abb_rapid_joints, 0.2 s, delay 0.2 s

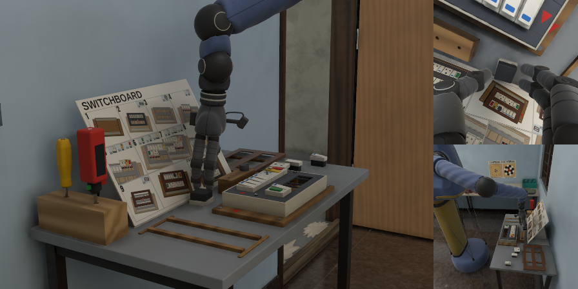R joints 78 34 -106 91 -64 -15 38, 791 -183 66, 10 1 -99, -30 95 -2, 49, tips 0 -36 177, 15 35 178, -15 35 178. Torso joints 815. Camera 136 995 467, 46 -86 -23, -88 -47 -2
MoveAbsJ [78.2,34.2,-105.8,91.0,-63.6,-14.8,37.7], vmax, fine, tool0;
g_MoveTo 48.6;
Set_thumb [0.0,-36.3,176.5];
Set_index [15.2,35.1,178.4];
Set_middle [-15.2,34.6,178.1];
Set_torso [814.7];

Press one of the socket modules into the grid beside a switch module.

MoveAbsJ [76.2,33.5,-106.0,88.8,-61.9,-15.5,36.5], vmax, fine, tool0;
g_MoveTo 48.8;
Set_thumb [0.0,-36.2,176.5];
Set_index [15.2,34.8,178.3];
Set_middle [-15.2,34.7,178.0];
